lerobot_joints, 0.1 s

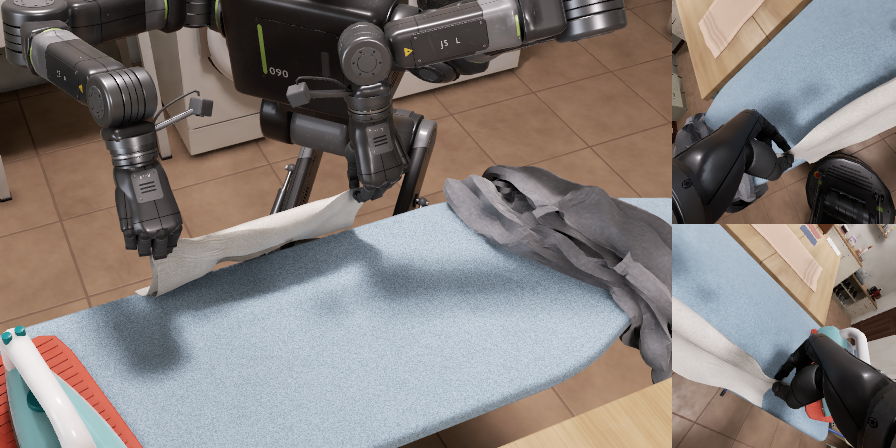R joints 113 21 -87 80 90 -70 14, 581 -10 985, -2 -12 -99, 69 72 -10, 0, tips 15 30 124, 19 43 123, 6 45 63, -10 43 56, -22 42 51. L joints -21 134 52 127 113 -83 112, 364 197 986, -26 -27 -93, -64 -67 38, 0, tips 15 -37 123, 17 -51 124, 6 -45 63, -10 -43 56, -22 -42 51. Torso joints 188. Camera 1345 516 1893, -68 -25 -69, -35 94 2
{"right_j1.pos": 112.8, "right_j2.pos": 21.0, "right_j3.pos": -87.0, "right_j4.pos": 80.1, "right_j5.pos": 90.5, "right_j6.pos": -70.3, "right_j7.pos": 13.7, "right_grip.pos": 0, "right_thumb_x.pos": 14.9, "right_thumb_y.pos": 29.7, "right_thumb_z.pos": 123.8, "right_index_x.pos": 18.6, "right_index_y.pos": 43.5, "right_index_z.pos": 122.9, "right_middle_x.pos": 6.4, "right_middle_y.pos": 45.0, "right_middle_z.pos": 62.6, "right_ring_x.pos": -10.1, "right_ring_y.pos": 43.2, "right_ring_z.pos": 55.7, "right_little_x.pos": -21.9, "right_little_y.pos": 41.6, "right_little_z.pos": 50.6, "left_j1.pos": -21.4, "left_j2.pos": 134.1, "left_j3.pos": 52.4, "left_j4.pos": 126.6, "left_j5.pos": 113.1, "left_j6.pos": -83.3, "left_j7.pos": 111.7, "left_grip.pos": 0, "left_thumb_x.pos": 15.2, "left_thumb_y.pos": -37.1, "left_thumb_z.pos": 123.1, "left_index_x.pos": 16.9, "left_index_y.pos": -51.2, "left_index_z.pos": 123.7, "left_middle_x.pos": 6.4, "left_middle_y.pos": -44.6, "left_middle_z.pos": 62.8, "left_ring_x.pos": -10.3, "left_ring_y.pos": -43.1, "left_ring_z.pos": 56.1, "left_little_x.pos": -22.0, "left_little_y.pos": -42.1, "left_little_z.pos": 51.1, "t1.pos": 187.7}

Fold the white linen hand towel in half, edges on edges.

{"right_j1.pos": 110.4, "right_j2.pos": 15.9, "right_j3.pos": -87.9, "right_j4.pos": 73.1, "right_j5.pos": 89.1, "right_j6.pos": -68.5, "right_j7.pos": 11.6, "right_grip.pos": 0, "right_thumb_x.pos": 16.2, "right_thumb_y.pos": 43.0, "right_thumb_z.pos": 120.0, "right_index_x.pos": 19.8, "right_index_y.pos": 32.9, "right_index_z.pos": 117.5, "right_middle_x.pos": 6.4, "right_middle_y.pos": 44.7, "right_middle_z.pos": 63.2, "right_ring_x.pos": -10.2, "right_ring_y.pos": 43.5, "right_ring_z.pos": 55.6, "right_little_x.pos": -21.5, "right_little_y.pos": 41.4, "right_little_z.pos": 50.9, "left_j1.pos": -25.1, "left_j2.pos": 130.3, "left_j3.pos": 49.6, "left_j4.pos": 123.9, "left_j5.pos": 109.1, "left_j6.pos": -81.9, "left_j7.pos": 106.9, "left_grip.pos": 0, "left_thumb_x.pos": 16.2, "left_thumb_y.pos": -47.9, "left_thumb_z.pos": 119.2, "left_index_x.pos": 18.8, "left_index_y.pos": -42.7, "left_index_z.pos": 120.6, "left_middle_x.pos": 6.3, "left_middle_y.pos": -43.9, "left_middle_z.pos": 63.6, "left_ring_x.pos": -10.4, "left_ring_y.pos": -43.4, "left_ring_z.pos": 56.0, "left_little_x.pos": -21.5, "left_little_y.pos": -41.5, "left_little_z.pos": 51.3, "t1.pos": 187.2}
